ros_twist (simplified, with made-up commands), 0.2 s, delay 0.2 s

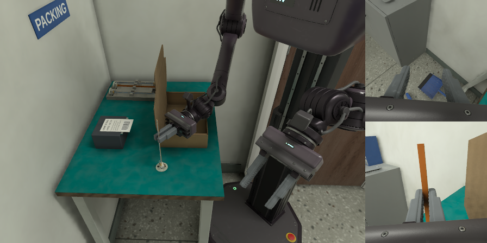R 395 -203 147, 99 11 -3, 11 -99 0, 8. L 405 169 278, 77 0 -64, 0 -100 0, 50. Base. Camera 689 295 685, -48 -61 -64, -78 62 -1

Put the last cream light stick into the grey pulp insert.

right_twist: {linear: {x: 0.076, y: 0.078, z: 0.171}, angular: {x: 0.22, y: 0.24, z: 0.00}}
right_gripper: {position: 0.000}
left_twist: {linear: {x: 0.000, y: 0.000, z: 0.000}, angular: {x: 0.00, y: 0.00, z: 0.00}}
left_gripper: {position: 0.050}
cmd_vel: {linear: {x: 0.000, y: 0.000}, angular: {z: 0.00}}
